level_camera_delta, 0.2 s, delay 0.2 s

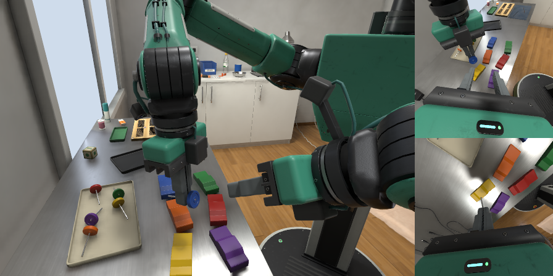R -37 263 334, 7 100 -4, 48 0 88, 2. L 65 210 288, -56 58 59, 82 25 52, 44. Camera 1238, 1 41 91, 100 -2 0

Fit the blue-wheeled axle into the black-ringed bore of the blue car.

R500500500500500499498 L469534508540461512500
